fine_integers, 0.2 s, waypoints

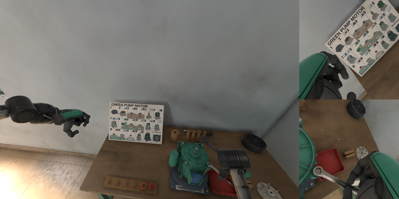R 326 -275 229, -15 5 -99, 56 -82 -13, 0, tips 18 34 107, 19 54 108, 6 45 63, -10 43 56, -22 42 51. L 388 350 371, 0 0 -100, -98 21 0, 15, tips 17 -26 106, 18 -68 108, 6 -44 74, -10 -40 66, -21 -39 59. Base. Camera 90 10 755, 83 9 -55, 11 -99 0
32617,-27531,22911,-29032,-9002,1950,41,1817,3425,10665,1882,5390,10784,636,4542,6294,-1018,4260,5633,-2206,4198,5126,38796,34996,37057,-19691,24474,-86,1470,1731,-2599,10634,1755,-6788,10801,645,-4351,7394,-971,-4038,6632,-2086,-3949,5934,0,0,0

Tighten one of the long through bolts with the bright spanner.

33226,-28259,23010,-27510,-10773,2259,0,1856,3998,10285,1978,4963,10557,635,4545,6287,-1029,4281,5618,-2171,4198,5116,38797,34953,37074,-19691,24471,-78,1482,1729,-2564,10710,1756,-6794,10797,609,-4351,7382,-973,-4030,6591,-2062,-3951,5947,-4,19,0
